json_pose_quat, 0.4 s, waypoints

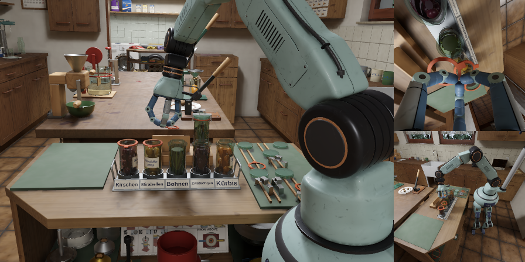R 85 -561 173, 23 4 -97, 95 23 23, 5, tips 0 -11 132, 9 5 132, -9 6 132. Base. Camera 407 341 465, -42 -86 -30, -90 43 3
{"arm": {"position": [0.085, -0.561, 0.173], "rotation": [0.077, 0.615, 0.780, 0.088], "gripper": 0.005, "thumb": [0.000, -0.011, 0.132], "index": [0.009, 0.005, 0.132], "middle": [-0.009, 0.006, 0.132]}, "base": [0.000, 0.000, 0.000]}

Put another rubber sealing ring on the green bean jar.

{"arm": {"position": [0.078, -0.546, 0.165], "rotation": [0.077, 0.616, 0.779, 0.088], "gripper": 0.000, "thumb": [0.000, -0.007, 0.129], "index": [0.006, 0.001, 0.129], "middle": [-0.005, 0.000, 0.128]}}
